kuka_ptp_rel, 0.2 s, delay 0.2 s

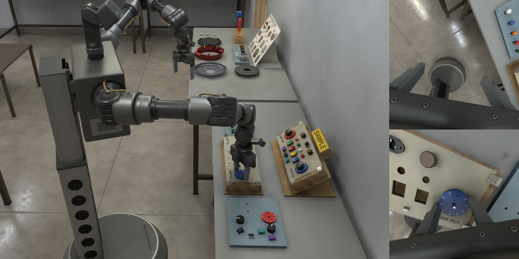R joints 98 33 -125 89 -59 7 -50, 558 -311 62, 0 0 -100, 27 -96 0, 54. L joints 130 36 -127 115 -66 23 12, 481 283 269, 0 0 -100, 47 -88 0, 110. Torso joints 747. Camera 1 -1415 1069, 25 80 -54, 95 -30 0

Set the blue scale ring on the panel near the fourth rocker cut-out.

R: PTP_REL {A1 0.02, A2 0.02, A3 0.01, A4 0.08, A5 -0.01, A6 -0.04, A7 0.05}
R: GRIP(69.3)
L: PTP_REL {A1 0.03, A2 0.04, A3 0.01, A4 0.07, A5 0.00, A6 -0.02, A7 0.03}
